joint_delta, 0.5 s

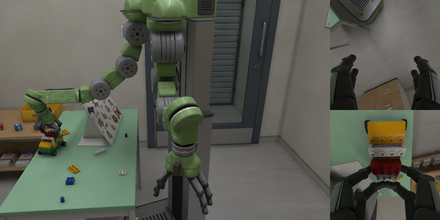R joints 6 18 23 53 110 130 157, 521 -334 822, -22 -35 -91, 84 -54 1, 56, tips 18 -34 146, 18 39 146, -18 5 139, -18 -5 139. L joints 75 -27 83 62 72 -162 -52, 179 555 978, 0 0 -100, -65 76 0, 126, tips 18 74 147, 18 -74 147, -18 -74 147, -18 74 147. Torso joints 747. Base. Camera 451 1103 1507, -34 -85 -40, -93 37 0

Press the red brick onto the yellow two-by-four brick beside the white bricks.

R503516485490511484511485t500537486i499446477m500483490r500517490 L499500500500499500501500 B500500500
